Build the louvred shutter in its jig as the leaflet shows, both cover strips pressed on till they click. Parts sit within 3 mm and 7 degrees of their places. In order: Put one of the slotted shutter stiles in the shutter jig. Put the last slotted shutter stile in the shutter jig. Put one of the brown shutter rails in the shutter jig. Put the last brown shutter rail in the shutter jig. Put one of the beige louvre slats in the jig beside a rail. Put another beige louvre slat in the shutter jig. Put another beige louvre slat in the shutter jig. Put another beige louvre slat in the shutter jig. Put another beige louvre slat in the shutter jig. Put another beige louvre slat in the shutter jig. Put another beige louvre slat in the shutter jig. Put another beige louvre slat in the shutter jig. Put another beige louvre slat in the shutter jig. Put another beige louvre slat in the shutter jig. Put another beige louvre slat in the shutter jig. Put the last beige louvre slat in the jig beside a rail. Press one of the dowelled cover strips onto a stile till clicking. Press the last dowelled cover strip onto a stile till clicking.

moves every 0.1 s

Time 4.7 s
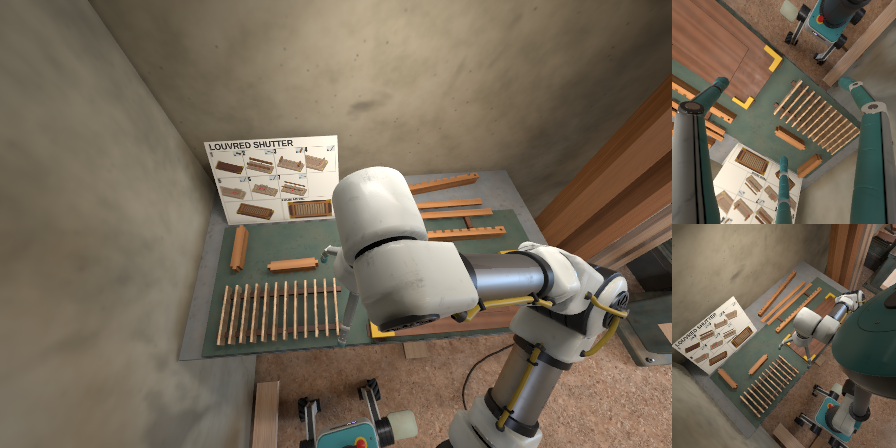C559 R513619285500600500402500479175t500404700i583548700m417548700e593589276

R499499499
hold
R498499498
R496500497500500501500
R494502496499499503500e505503500
R492503495499498504500e507503499
R490504495499498505500e508502498
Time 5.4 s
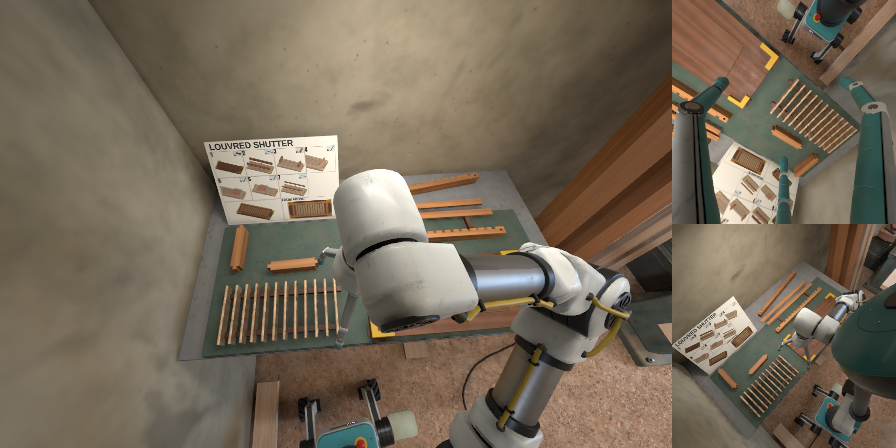C559 R511620284497600499403497478175t500404700i583548700m417548700e593589276

R487505494498498506500e508502498
R485506493498498508500e509503498
R483507492497497509500e510504498
R481507491497497511500e512504497
R478507490497497512500e512503496
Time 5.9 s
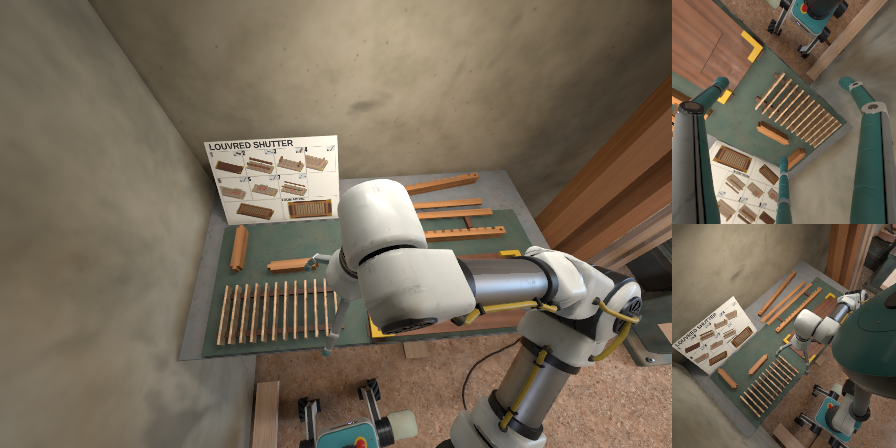C559 R504623282485599495405484475175t500404700i583548700m417548700e596589275

R476507489497497514500e514503495
R475507489497496515500e516504494
R473506489497496517500e517505494
R472505488497496518500e518505493
R471503488497497519500e518505493
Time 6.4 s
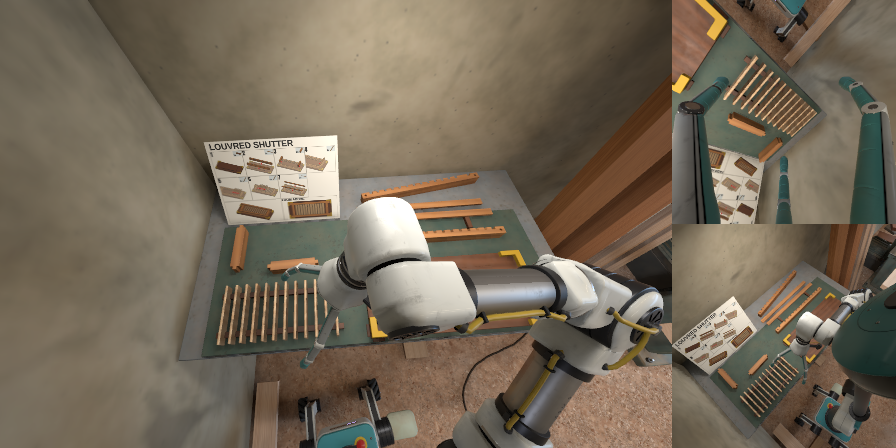C559 R492626277464593490412463471175t500404700i583548700m417548700e601589272

R470502489496497520500e520506492
R470499489496497522500e520507492
R470497491497498523500e521507491
R470494492498498525500e522508490
R471490493498499526500e523508489
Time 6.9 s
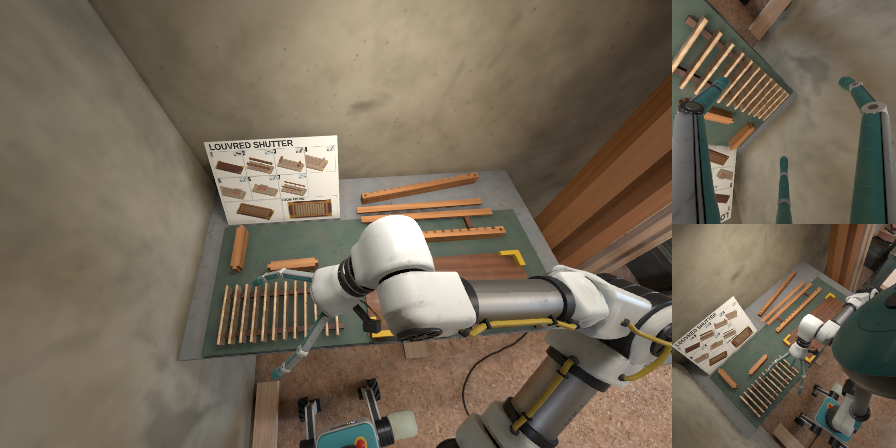C559 R477624273438577484429436470175t500404700i583548700m417548700e608590268

R473487495498500527500e523509489
R476484498498502528500e523510489
R479480501499503529500e524511488
R482477504500505530500e524513488
R487474510501507531500e524514488
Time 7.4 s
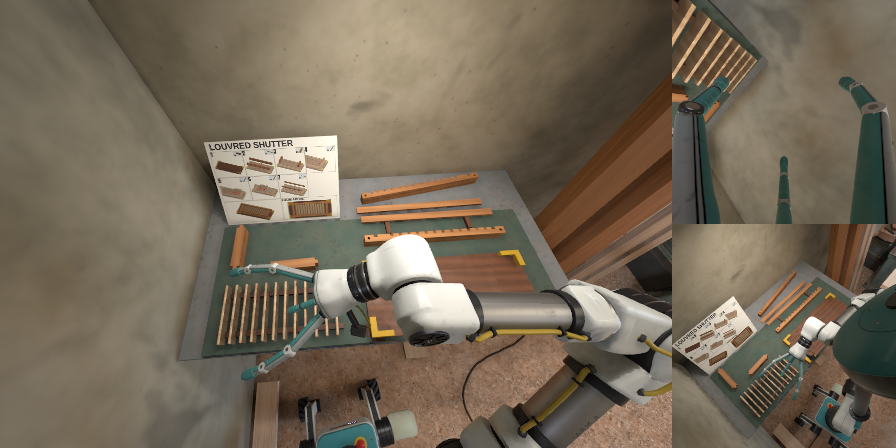C559 R467615274412546486459413473175t500404700i583548700m417548700e617593263

R492471517501510531500e524515488
R499469525502512532500e524517489
R507467536502515531500e524520490
R514469546502516529500
R517472547502514524500
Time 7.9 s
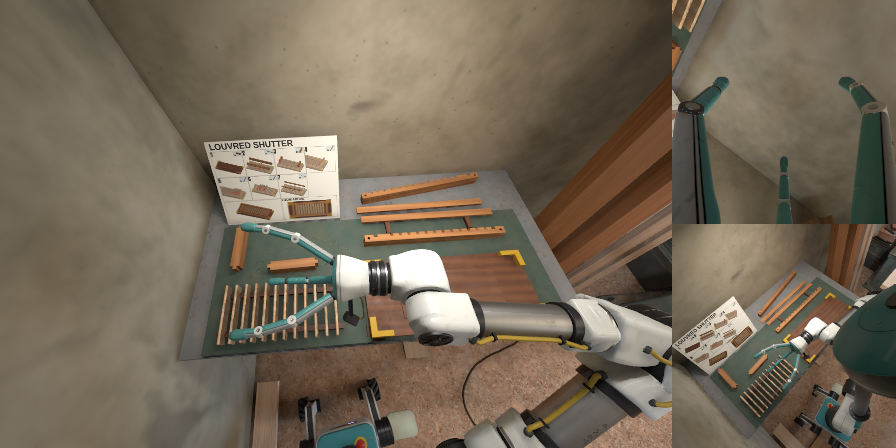C559 R467600289400505504494403475175t500404700i583548700m417548700e625598258

R516479541501510518500e513520501
R513486533501506512500e509519504
R510492525500503507500e507517505
R508496518500501505500e506517506
R507500513500499503500e505516506
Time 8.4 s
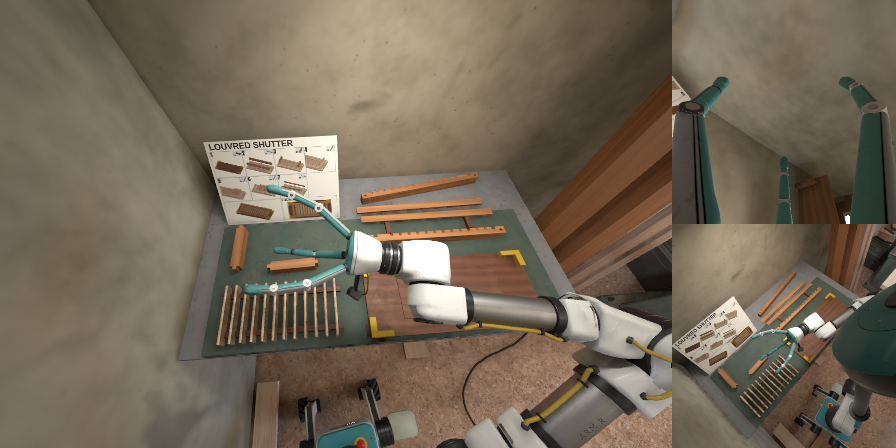C559 R473595303401490511506404474175t500404700i583548700m417548700e629604258

R506504508500498502500e505517506
R504509503501496500500e504517507
R503513498501495499500e504516506
R502515493501494498500e504514505
R502515488502493498500e503513504
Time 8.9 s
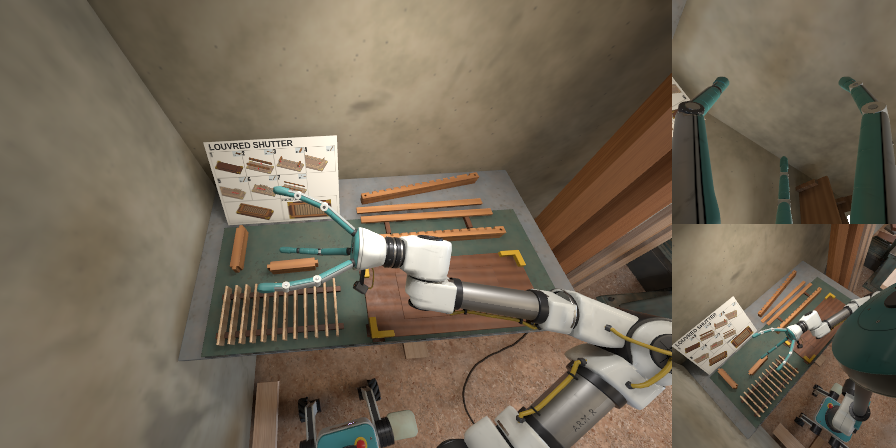C559 R475599303401491505507404474175t500404700i583548700m417548700e630609260

R502513483505492498500e502510503
R503509478510490498500e503509502
R505504472515488498500e502505500
R507499466520485497500e502502499
R511497462526483497500e502501498
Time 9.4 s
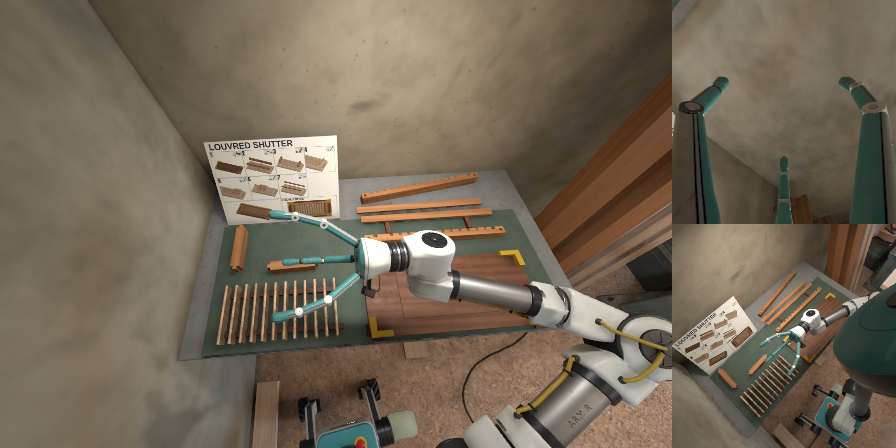C559 R478602293401495489510410459175t500404700i583548700m417548700e631613261

R515499458531481495500e501500498
R520504457536479494500e501498497
R525511459538478491500e501496496
R529519465539477489500e500495497
R535527474539478485500e500495497
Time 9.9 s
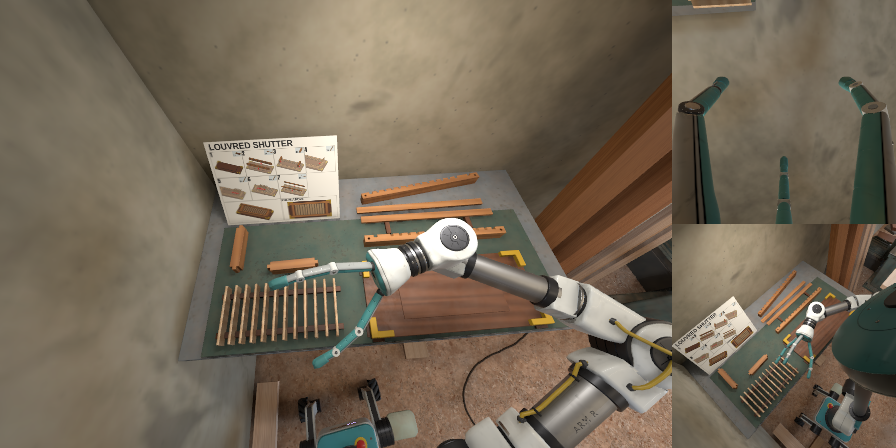C559 R488607275409518463519439423175t500404700i583548700m417548700e632611258

R539533484538480482500e500495497
R544537495536482479500
R548539505533485477500
R551538515530488475500
R554535521527491474500e500496497
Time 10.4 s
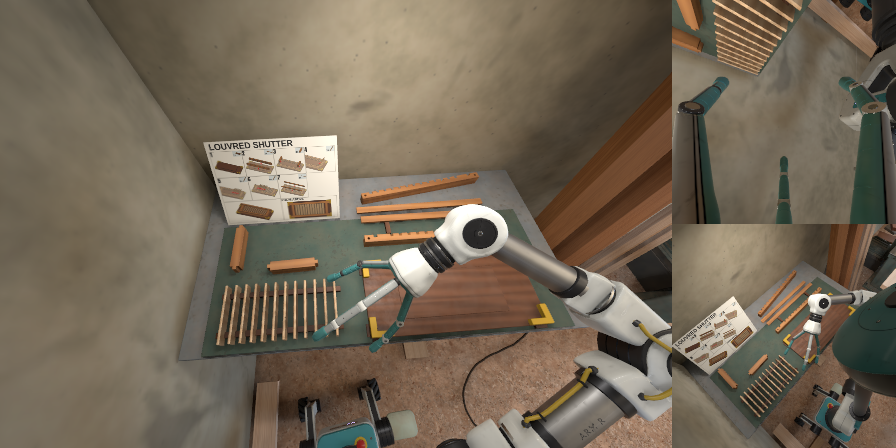C559 R508625275429561464525474407175t500404700i583548700m417548700e633609256

R556531527524493473500
R558526530521496473500
R559519531518498473500
R558513530516500474500
R557508529513502475500
